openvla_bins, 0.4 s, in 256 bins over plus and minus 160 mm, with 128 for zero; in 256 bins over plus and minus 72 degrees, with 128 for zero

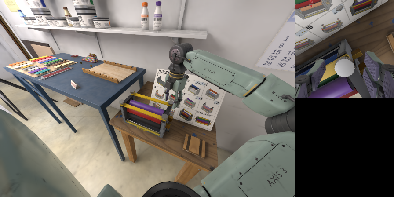R 128 15 536, 0 77 63, 56 53 -64, 60. Base. Head 32 39. Camera 1354, 0 -77 -64

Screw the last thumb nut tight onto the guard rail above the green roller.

131 110 111 128 128 128 127 128 128 128 128 128
